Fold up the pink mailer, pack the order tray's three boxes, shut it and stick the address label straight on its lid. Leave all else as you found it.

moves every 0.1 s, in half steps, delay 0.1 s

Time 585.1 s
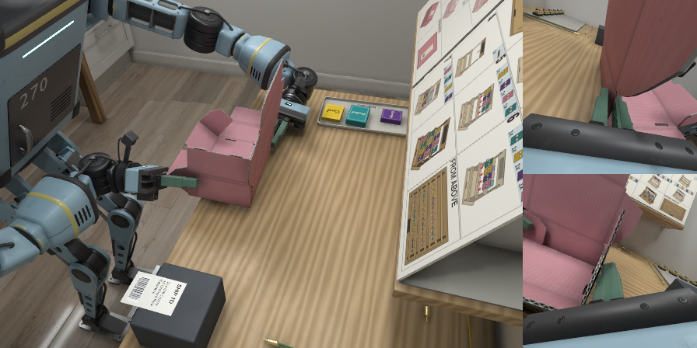C543 R462650403599500484487438423000e375639343 L498660447459519411409493540010e454623525

R537498493477502505500e526484503 L482500500492516487500
R520500500467506508500e531488510
R509504507459508509500e530496516
R507506511457508509500e530500518 L479502489500510498500
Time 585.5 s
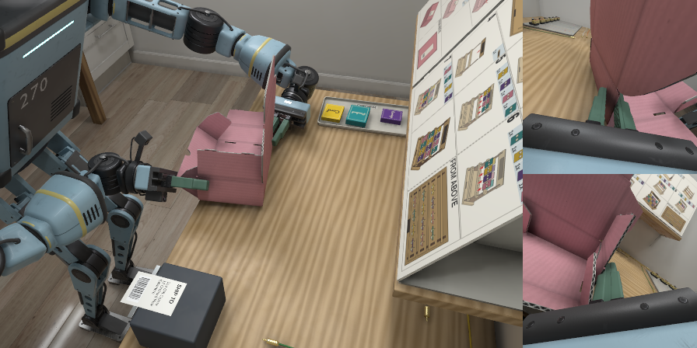C543 R466650402598501480488422439000e379636344 L498660448458519411410499543013e454623524

R507506511457510509512e530502520
R507506511456510511500e532502522
R507508509456512511536e532500522
R507510509458512511500
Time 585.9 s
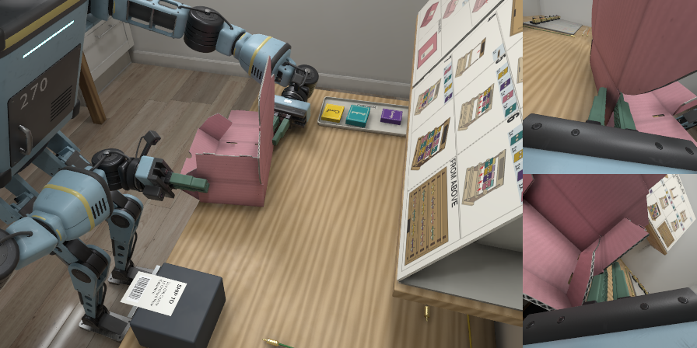C543 R465649402596499471490405470026e384636347 L499660449459521411409500542013e454623525

R509518511458510515540
R510534515458508517540
R504502499502500500500 L504502499500500500500
L504504499
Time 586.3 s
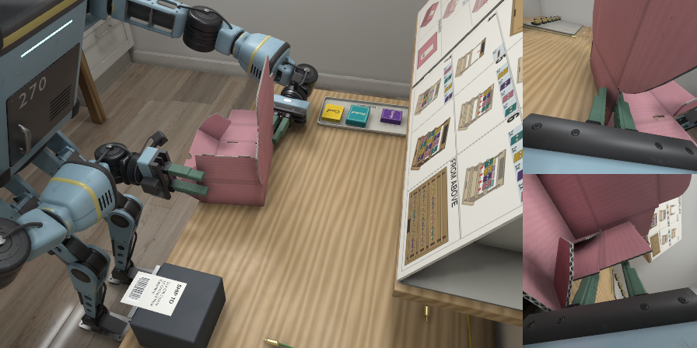C543 R465649402595501469496401484053e386635348 L499660450460520411409501541012e454623526

hold
R504504500499502496468
hold
hold
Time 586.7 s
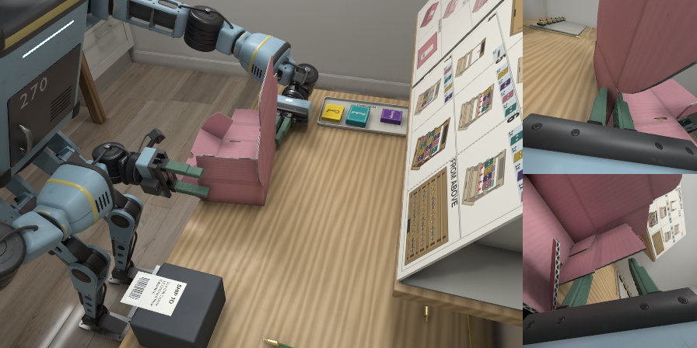C543 R465649402595501470494402480037e385635347 L500660450461520410408501539011e454623527

L490500499
hold
R502500498
R504498499498502498527
R506490499 L488500499502508500500
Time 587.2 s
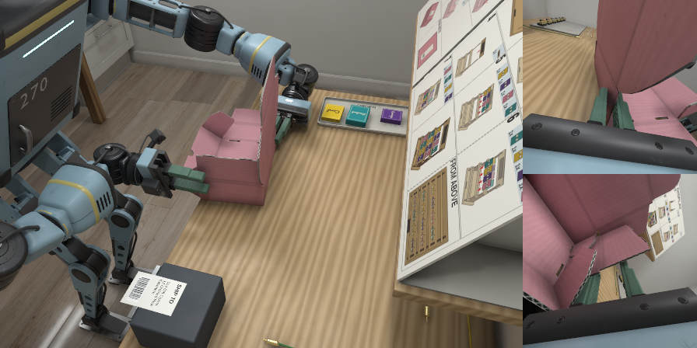C543 R465649402595500469493402480032e385636348 L500660450462520410408501539011e454623527

R510482499498504498500e512490503 L488500499502510500500
R510480501e515490506 L484500496500512500500
R512482503 L483502494500514502500
R512482503500502496500 L479502491500514502500
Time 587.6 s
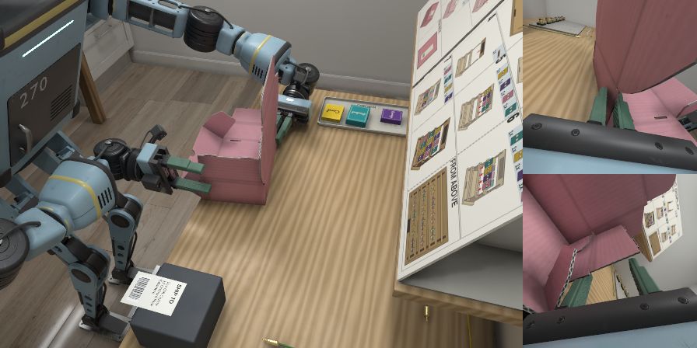C543 R466645402595500468494402481059e387634348 L501660451460520410409501541012e454623524

R512480503501504494500 L477502489502516500500
R514482504 L475502489502516498500
R516484502501504494500 L473504487502516498500
R516486502501506494500 L473504487504516500500e491498428
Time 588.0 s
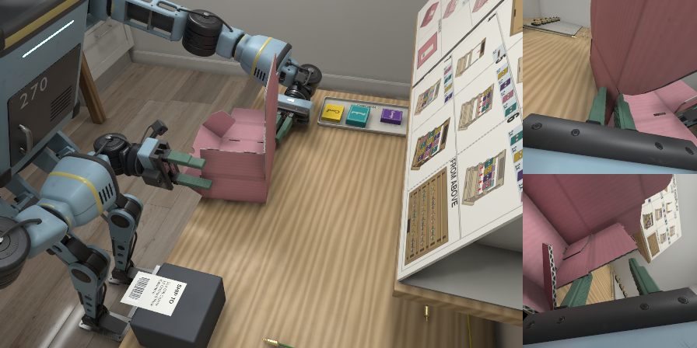C543 R467642402595500467494402482059e388633348 L500660451457519412410501544014e454623519

R516488504 L472504484504516500500e484498413
R514492502503506494500 L470504482e494500453
R514494504 L472504482502514498500e499500492
hold
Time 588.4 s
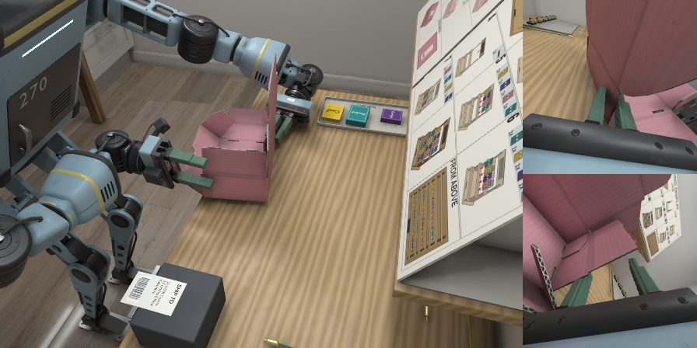C543 R468642402594501466495402482059e389632349 L500660451455520413411501546015e453623511

R513494508
hold
hold
R501504506503498492500
R489514505503490492500
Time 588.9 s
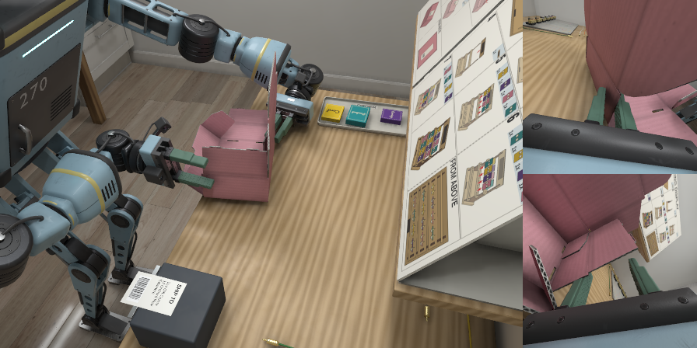C543 R467643402595501468495402482059e388633348 L499660451454520413412501547015e453623511

R483520504503484492500
R485522506503480494500
R487518508504478497500 L483502492500508502500
R489516509504480497500e478488479
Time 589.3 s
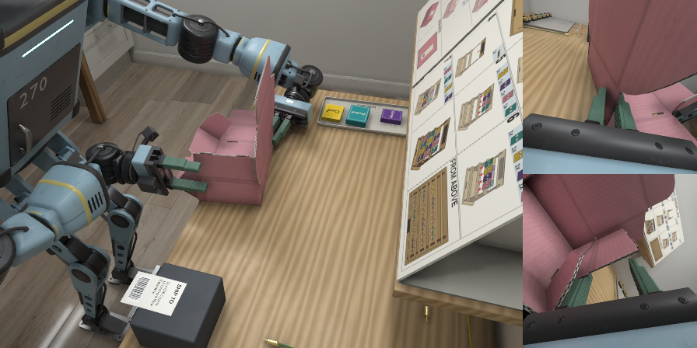C543 R463646403598499481495402479059e382632343 L498660449453521414412501548014e452623510

R493510505502488498500e490490487
hold
hold
hold
R500512498508490499486 L492502497500502500500e508500545
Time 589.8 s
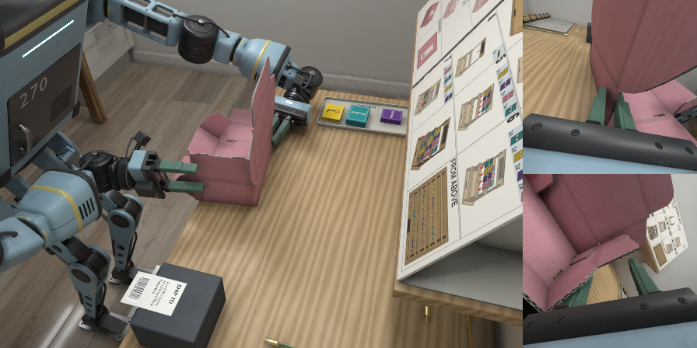C543 R462647404599498486495403478058e380631341 L498660449453520414413501548014e452623510

R497518496520480498461 L490500497500498500500e513500588
R496526498532478500500 L488500499500496500500
R496526501542480499460 L488500501500496500500
R493522505548484500500 L498500502500494500500
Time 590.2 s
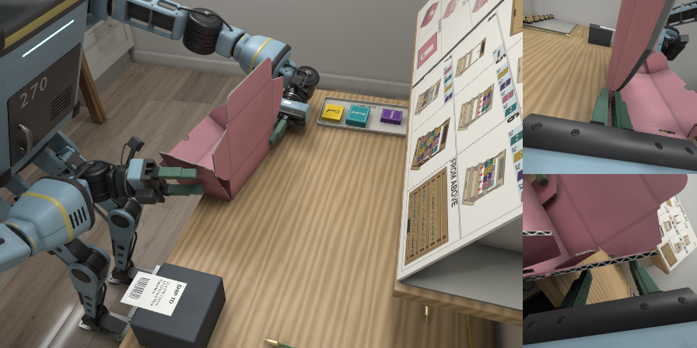C543 R462650404600499498498408460050e373630337 L497660449456520413411500545007e454623526

R493520507552488502460 L500500500500492500500
R493516507556494505471e486512500 L500500498500490500500
R494510503552498504500e490510501 L500500500500490498500
R496506503532498502500e494506501
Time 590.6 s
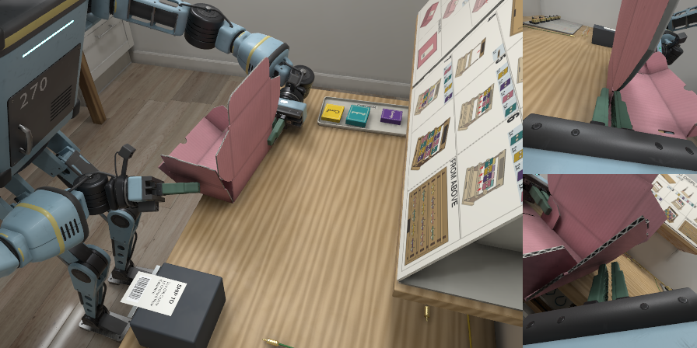C543 R461654405600500505503431428000e369633337 L496660449461520410408500540006e454623533

R498502500512500499500 L502500500
L502502498500498500500
hold
R498500502
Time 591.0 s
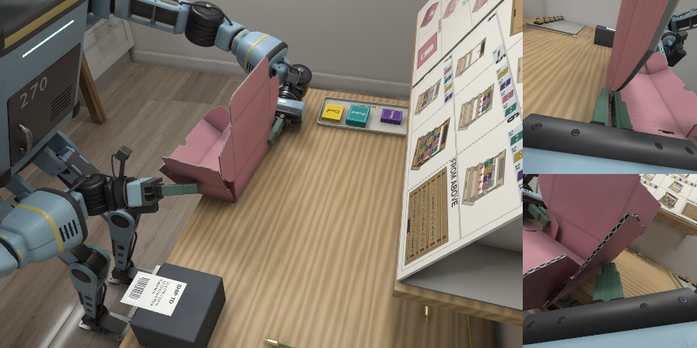C543 R460654405600499505503439421000e369633337 L496660449462520410408500539006e454623534

R485500506
R470500512
R462498517500502502500 L502500500
R463496520498506502500
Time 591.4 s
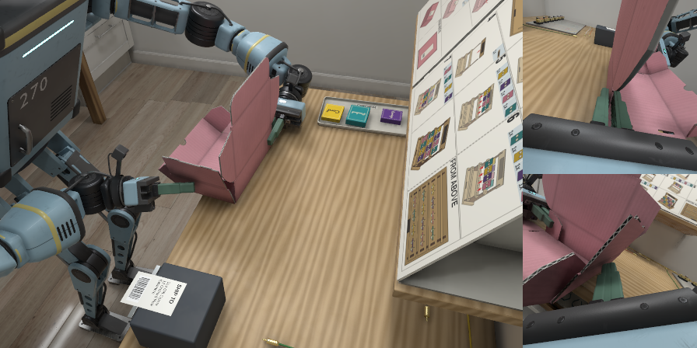C543 R456654407600500505503439421000e367635337 L496660449462520410408500539006e454623534

R470498518498512500500
R480498518500516500500
R492498513500516500500e523526527
R507500507500512500500
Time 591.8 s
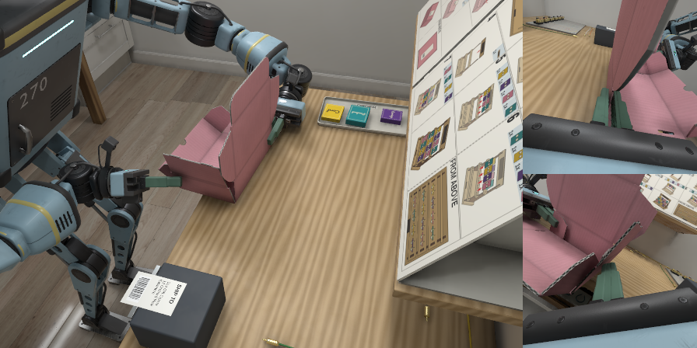C543 R450654410600500495497438421000e370640342 L496660449462520410408500539006e454623534

R519500490500500500500
R527500477500488500500
R530500469500482500500
R530500471500480500500
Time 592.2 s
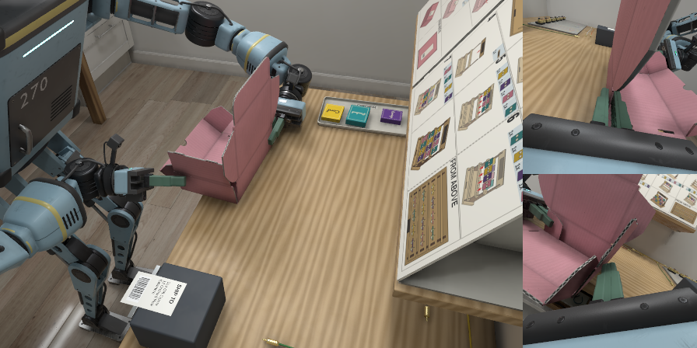C543 R455653408600500498498438422000e369636339 L497660449463520409408500538006e454623534

R527500481
R523498493
R521488496e516488500
R519478494500504500500
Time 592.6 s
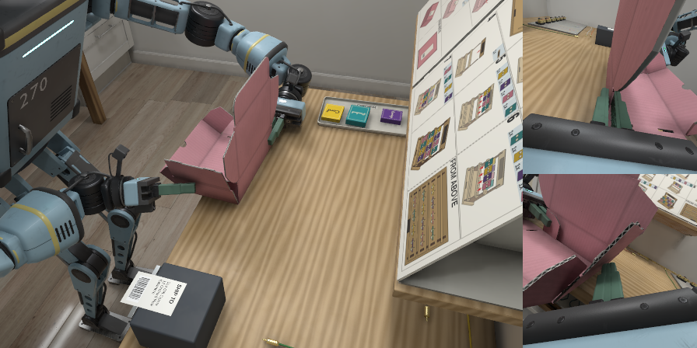C543 R460653404600500505504438422000e369632337 L497660449463520409408500538006e454623534

R521478493500508500500
R525480493500508500500
R531486492500508500500
R535492492500510500500
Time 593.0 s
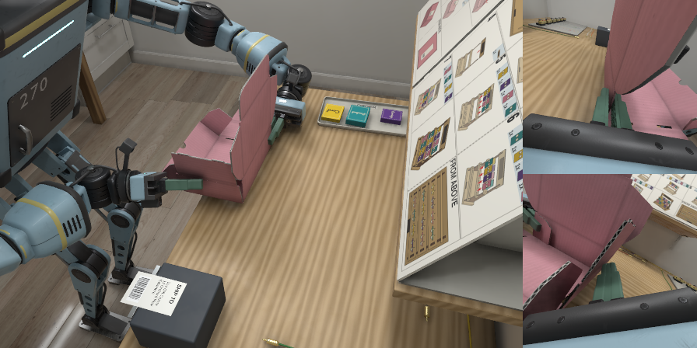C543 R465649403600500500500438422000e373631338 L497660449463520409407500538006e454623534

R537498494494510501500
R533500496486510500500
R518502498
hold
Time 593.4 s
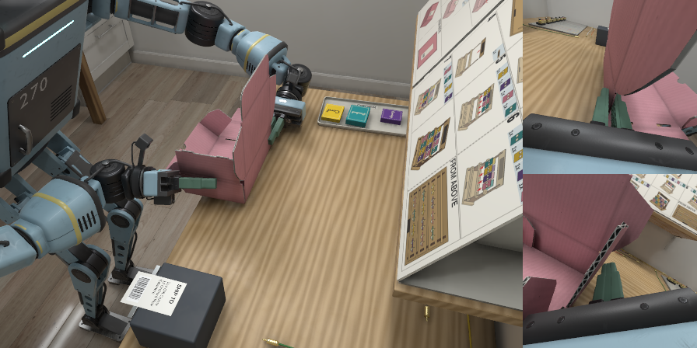C543 R472648402600500493495433426000e377632341 L497660449464521409407500537006e454623535

hold
R489500507500508500500e509504509
R474500517500514500500e512516518
R463500524504518499500e513530526
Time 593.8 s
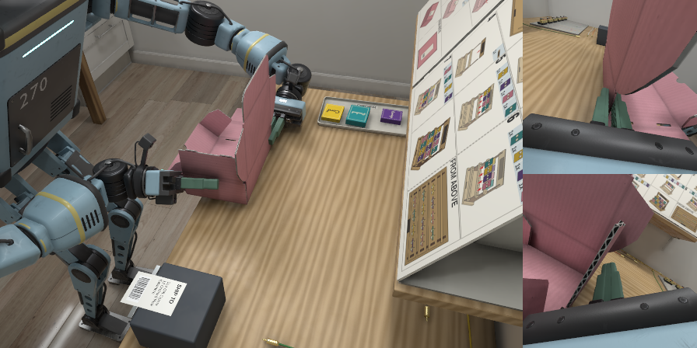C543 R469648403599500489492433426000e379634342 L497660449463520410408500538006e454623534

R457502523506518499500e510536530
R450502526508510499500e500530520
R446502528510502497500e487524508
R445502523510496497500e481518504
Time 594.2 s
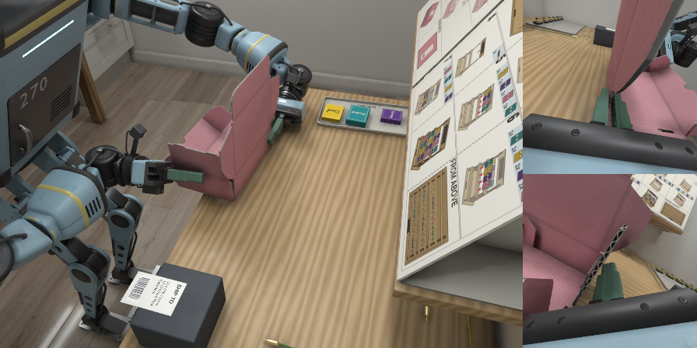C543 R461648407598500481486437424000e379640346 L496660449461520410408500540007e454623533

R449504522510496499500e482516500
R462506517508496499500
R478508511508498497500
R489506507
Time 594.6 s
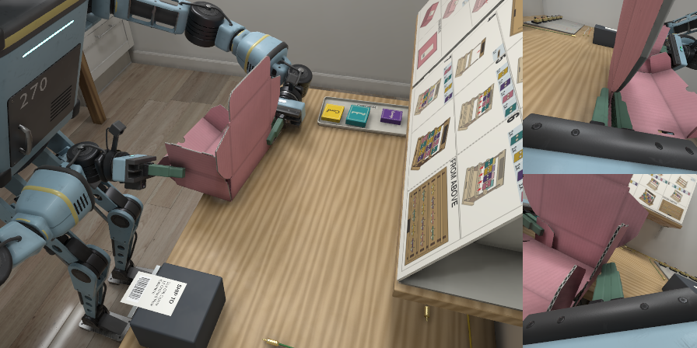C543 R452649411599500483487442419000e375643347 L496660449461521410408500540007e454623533

R496504503502500500500
hold
hold
R502514502506500499500
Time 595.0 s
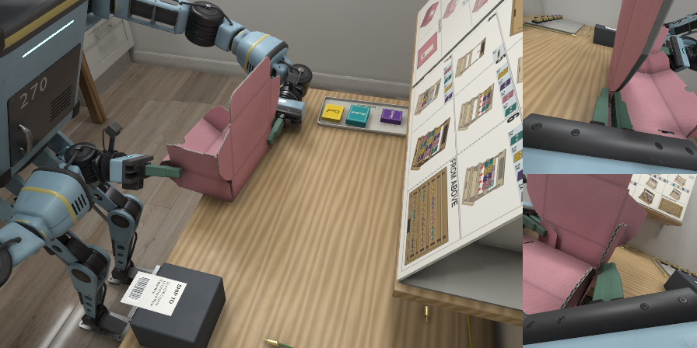C543 R451650412599500483486444418000e375643347 L496660449461521410408500540007e454623534

R504526502510500499500
R504528502512500499500
R506526501512500499500
R513516494508496499500
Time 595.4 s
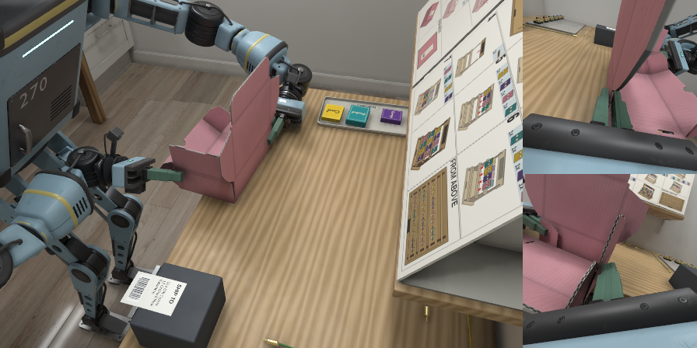C543 R452655412599500483485451414000e374646348 L496660449462521410408500539006e454623534

R518506486504492500500
R525498479502488500500e497468473
R527496477500486500500e496462469
R529496475500484500500
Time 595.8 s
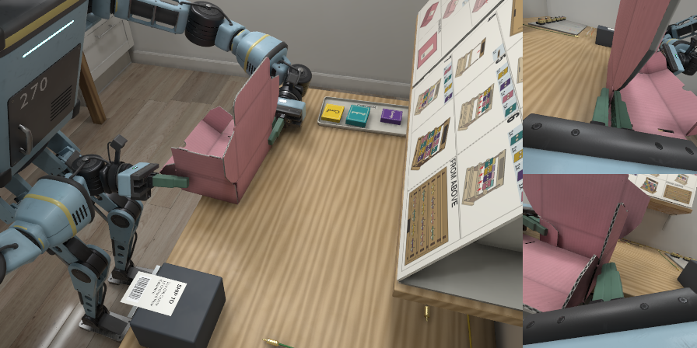C543 R455655409599500489491453412000e372641343 L497660449463520409407500538006e454623534

R531496478498486500500
R528490483496492500500
R523484491494500499500
R515488496
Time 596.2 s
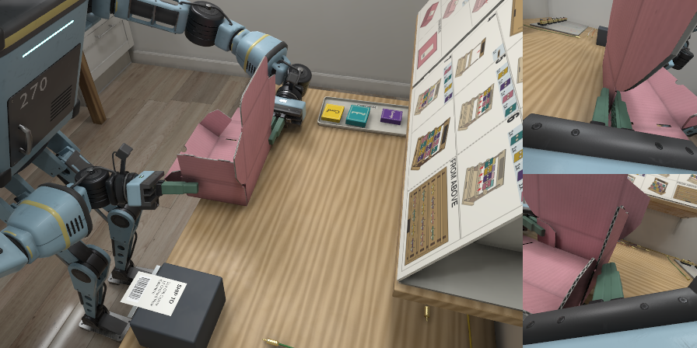C543 R461654405600500497498451413000e371636340 L497660449464520409407500537006e454623535

R508494499496502500500
hold
hold
R512490498494504499500
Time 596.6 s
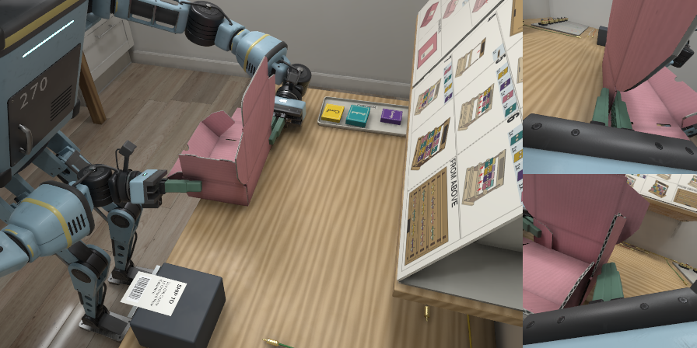C543 R462653405600501497498450414000e372635340 L497660449464520409407500537006e454623535

R523482495488508501500
R531480494484508500500
R535484492482506500500e531488510
R538490489480506500500e531486508
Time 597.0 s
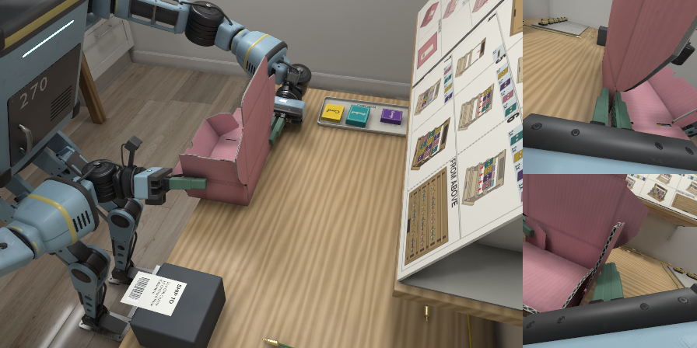C543 R467650404600501494495442418000e376633340 L497660449464520409407500537006e454623535

R536498488478506501500
R523500495486506500500
R510500497494504499500
hold
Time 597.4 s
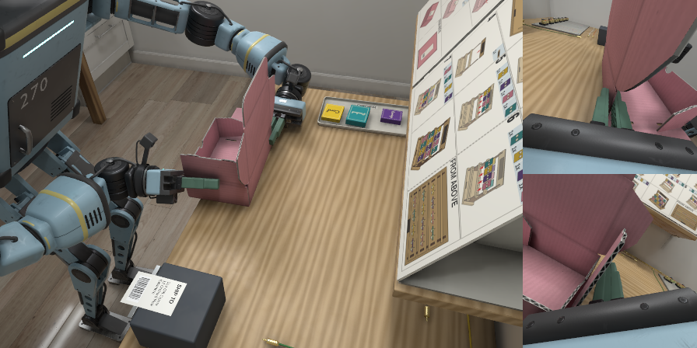C543 R472649402600501491493433426000e380632341 L497660449464520409407500536006e454623535

hold
R504504502482504502500
R505506507463506504500
R507508509455506505500
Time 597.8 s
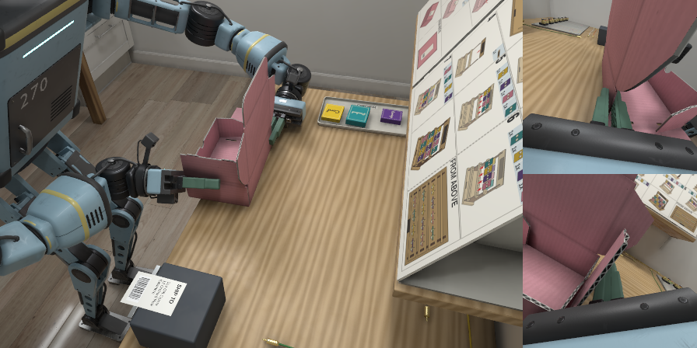C543 R472649402599501489493427432000e381632342 L497660449465520409407500536006e454623535

R507508507455508505512e526494515
R506512503457510507500e528494516
R506512503457510507536e528496518
R501516506457510509500 L491500495
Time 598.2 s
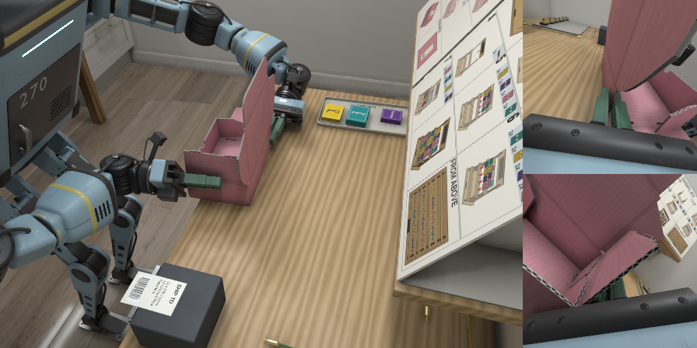C543 R473650403599501484494409459015e386630345 L498660450465521409407501536007e454623536

R501514506457512507540
R501520508457510509540
R503520510461506509530
R503514508475504505500e518498514
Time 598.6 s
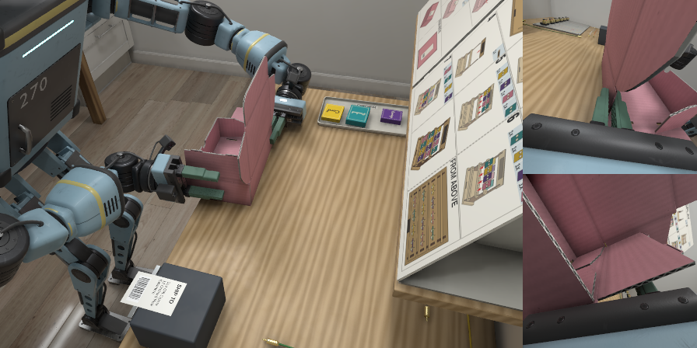C543 R473652403597501477498401490070e390630348 L498660450465521409407501536007e454623536

hold
hold
hold
R503502506485500504500
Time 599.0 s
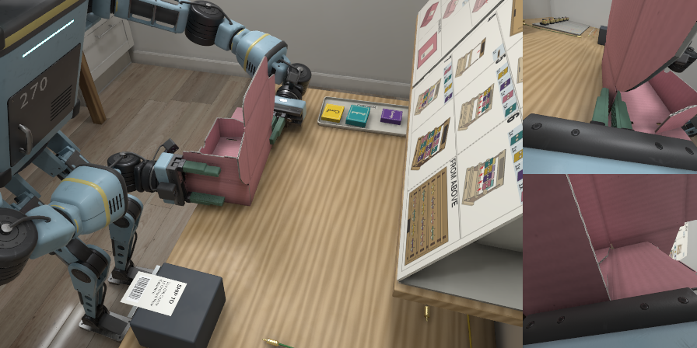C543 R473653404597500477500400497078e391630349 L498660450465521409407501536007e454623535

R506502513471500508503
R506502517465502510500
R506500517463502509500
R506500517462500511500e526484515
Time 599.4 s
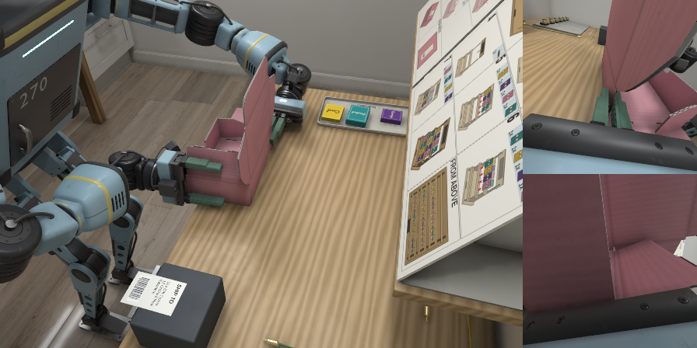C543 R473654406597501476506402520080e394628351 L498660450465521409407501536006e454623535

R506502517464500512493e526482515
R506504517464500512500e524486517
R506508513464500514488e522486515
R505508511462498513500
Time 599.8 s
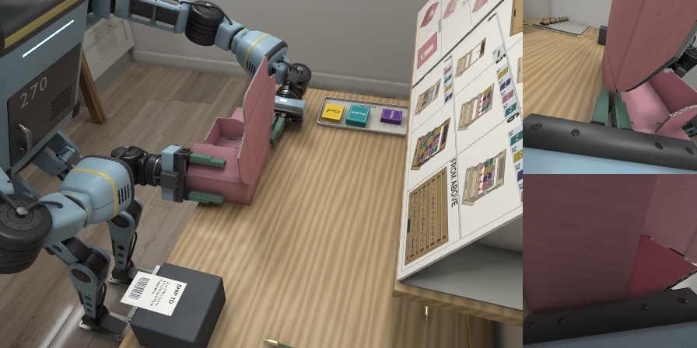C543 R474654409597503476513410541068e399624353 L498660450465521409407501536007e454623535

R503508508464498516491
R503506508464500516500
R503504508466498516491
R503504506466496518500
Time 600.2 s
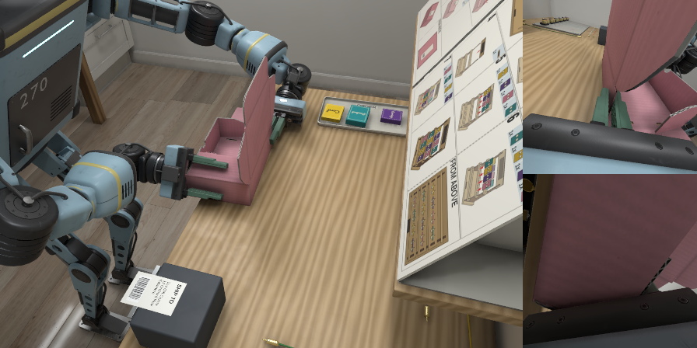C543 R474655410597507476521426563053e401621354 L498660450465521409407501536006e454623535

R503500504467496520490e517468506
R501500504469496522500
R503498504469496522490
R501504504471494525500
